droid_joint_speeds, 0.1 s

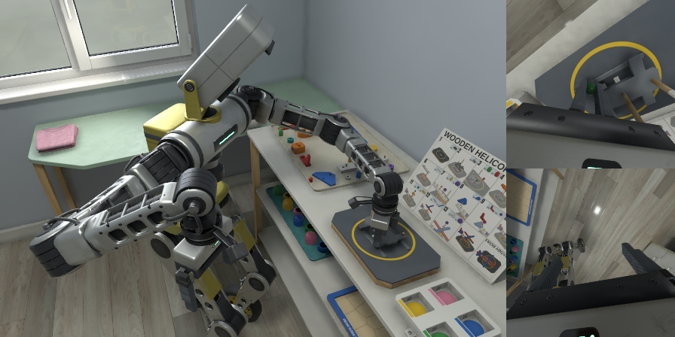R joints 132 82 -103 110 106 -115 31, 329 -399 341, 0 0 -100, 0 -100 0, 110. L joints 71 23 -79 68 73 -87 -131, 536 131 68, 0 0 -100, -7 100 0, 16. Torso joints 392. Base. Camera 656 -763 917, -43 70 -57, 87 49 -4

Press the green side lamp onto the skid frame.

[0.00, -0.01, 0.00, -0.01, 0.00, 0.00, 0.00, 0.00, -0.04, -0.02, -0.01, -0.05, -0.02, 0.05, -0.02, 1.00, -0.001, 0.000, 0.000, 0.00]
